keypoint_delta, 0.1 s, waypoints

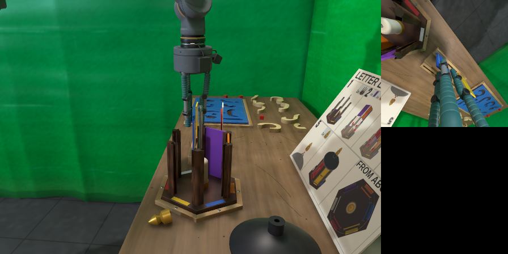R 7 259 781, 0 100 3, -99 0 10, 32. Base. Camera 383, 0 34 94, 100 0 0

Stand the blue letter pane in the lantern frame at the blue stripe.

R500500500469500503531500497 B500500500
